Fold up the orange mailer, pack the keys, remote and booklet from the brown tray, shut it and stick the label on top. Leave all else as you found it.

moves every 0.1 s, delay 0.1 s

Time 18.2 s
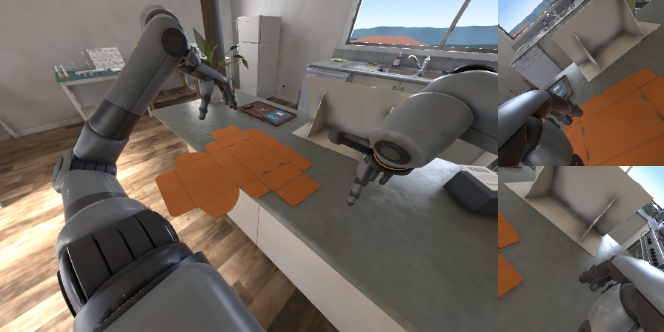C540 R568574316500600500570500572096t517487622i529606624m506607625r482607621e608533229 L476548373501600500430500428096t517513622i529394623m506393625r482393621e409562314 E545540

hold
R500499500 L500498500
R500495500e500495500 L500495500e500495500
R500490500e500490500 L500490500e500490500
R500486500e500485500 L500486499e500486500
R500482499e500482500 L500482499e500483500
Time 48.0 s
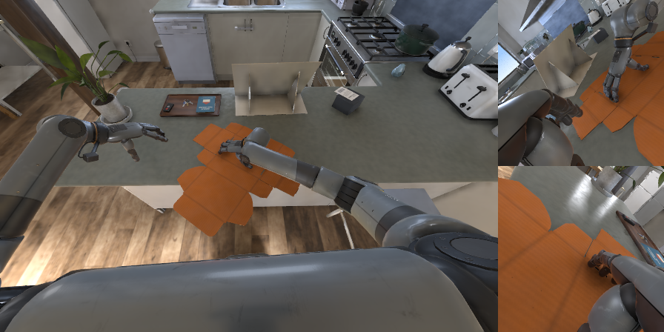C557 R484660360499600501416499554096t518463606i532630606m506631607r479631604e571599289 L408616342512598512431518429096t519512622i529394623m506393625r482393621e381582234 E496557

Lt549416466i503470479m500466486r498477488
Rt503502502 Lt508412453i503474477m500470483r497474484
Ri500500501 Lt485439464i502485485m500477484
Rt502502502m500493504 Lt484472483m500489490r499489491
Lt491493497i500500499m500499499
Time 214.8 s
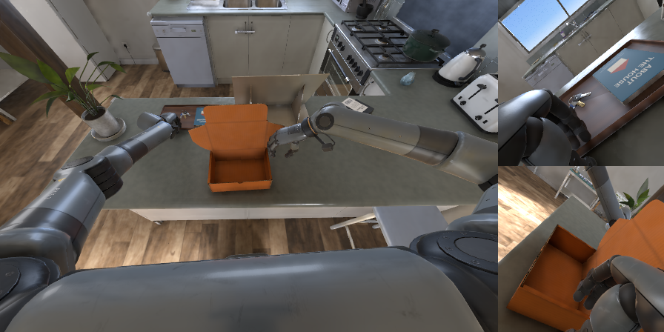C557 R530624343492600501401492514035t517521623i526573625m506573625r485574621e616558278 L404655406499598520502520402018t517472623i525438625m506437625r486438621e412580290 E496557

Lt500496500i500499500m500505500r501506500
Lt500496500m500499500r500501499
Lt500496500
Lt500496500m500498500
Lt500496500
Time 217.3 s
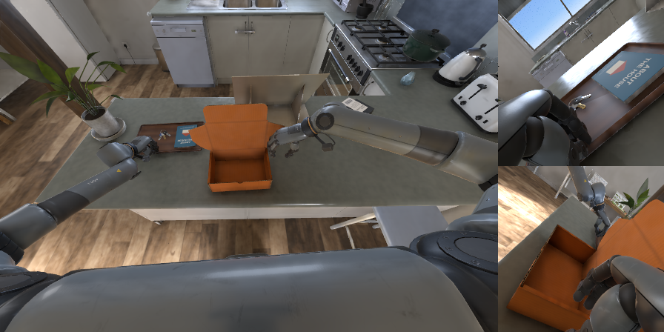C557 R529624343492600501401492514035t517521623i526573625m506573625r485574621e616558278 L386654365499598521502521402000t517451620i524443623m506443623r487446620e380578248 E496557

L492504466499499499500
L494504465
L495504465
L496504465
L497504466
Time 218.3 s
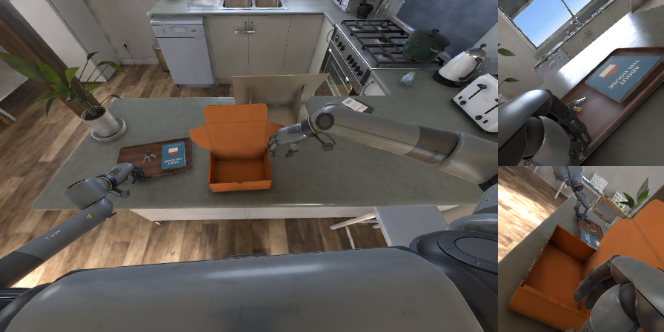C557 R529624343492600501401492514035t517521623i526573625m506573625r485574621e616558278 L381654330499598521502521402000t517451620i524443624m506443623r487447619e377573216 E496557

L498503468t500507504i500497501m500498501r500502501
L498503479t501503501i500502499m500500501r500499502
Lt502494497i499507498m500503499r500499501
Lt502492496i499508497
Lt501492497
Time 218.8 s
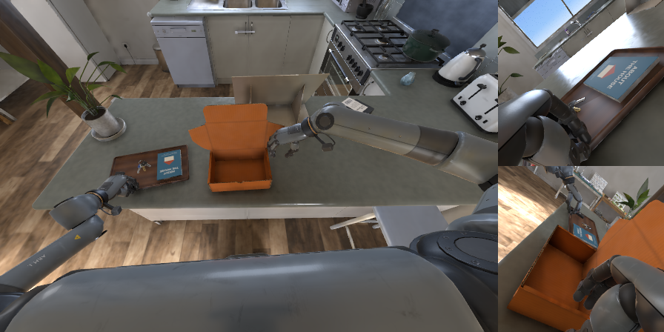C557 R529624343492600502401492514035t517521623i526573625m506573625r485574621e616558278 L380654318499598521502521402000t517453621i525442624m506443624r487446621e379570206 E496557

Lt501496498i500505498m500501499
Lt501503500i500500499m500497500r500496501
Lt500515503i501493501m500491501r499490500
Lt500523503i501489501m500489501r499489500
Lt499521502i501488501m500489501r499491499
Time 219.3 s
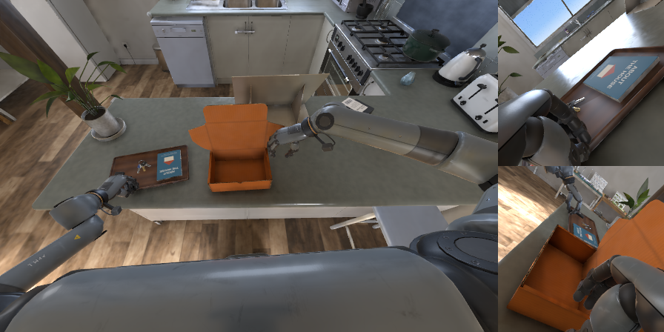C557 R529624343492600502401492514035t517521623i526573625m506573625r485574621e616558278 L380654317499598521502521402000t517456621i525441623m506441623r486442621e379570206 E496557

Lt500513501i501489501r499492500
Li500496500
Li500500501
Li500502500
hold
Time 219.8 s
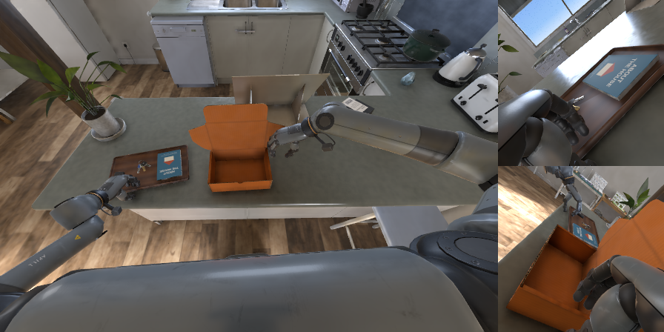C557 R530624343492600501401492514035t517521623i526573625m506573625r485574621e617557278 L380655317499598520502520402031t517477624i526429625m506430624r485430621e379570206 E496557

L500499500
L500494500
L500487500
L500476499
L500467499
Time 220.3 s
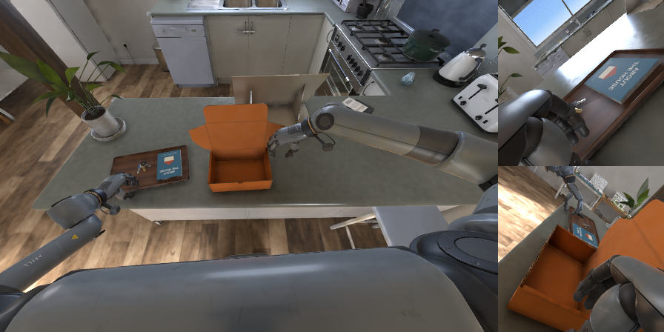C557 R530624343492600501401492514035t517521623i526573625m506573625r485574621e617557278 L380652317499598521503521402030t517477624i526430625m506430624r485430621e379568205 E496557

L500463499
L501465500
L502479500
L501494500
hold
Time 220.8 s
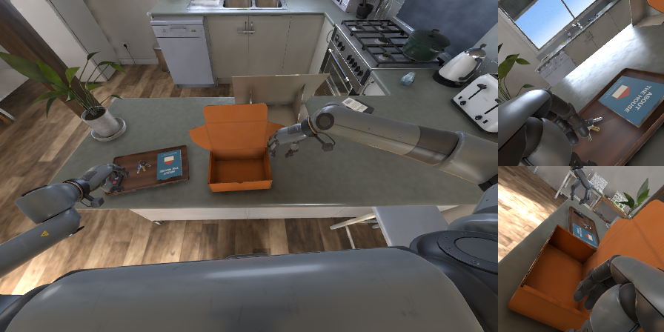C557 R529624343492600501401492514035t517521623i526573625m506573625r485574621e616558278 L380635317499598521502521402030t517477624i526430625m506430624r485430621e376552204 E496557

hold
Li500499500
Lt500503501i501494502m500504498
Lt499514502i501483503m500516487r501510495
Lt499527500i502475501m500526468r502526477
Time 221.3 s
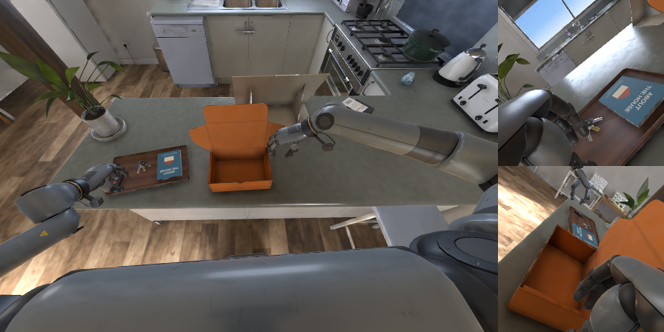C557 R530624343492600501401492514035t517521623i526573625m506573625r485574621e617558278 L380635317499598521502521402032t517478624i526429625m506430624r485430621e376552204 E496557

Lt500531497i503472497m500520463r502529456
Lt501523496m500509470r501519457
Lm500502481r500504470
Lm500501490r500500489
Li500499500m500501494r500499495
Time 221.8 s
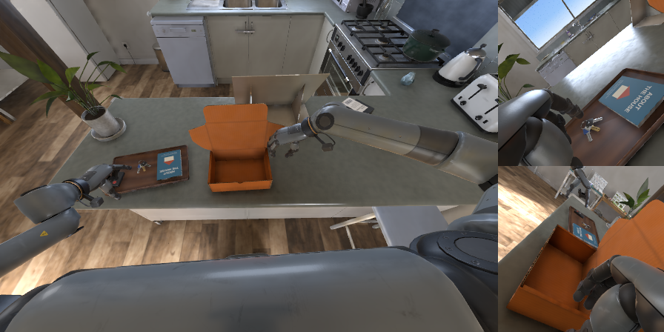C557 R530624343492600501401492514035t517521623i526573625m506573625r485574621e617557278 L380635317499598521502521402069t517511622i529396624m506456581r487461572e376552204 E496557

Li500499500
Lm500500499
L500499501500501500500t500491502i500502501r500500499
L498499510499507500500t500485502i499507501
L496498520498514500500t500483498i499511501
